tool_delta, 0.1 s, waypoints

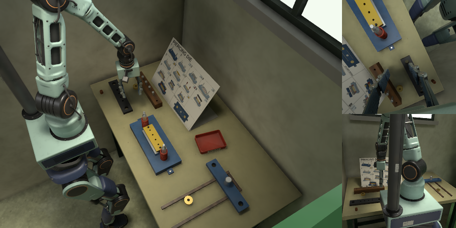R -174 956 844, 1 100 -1, -97 0 -26, 65. Base. Camera 1099, 1 80 60, 100 -2 0

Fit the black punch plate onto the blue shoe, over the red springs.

R474510512500499503500
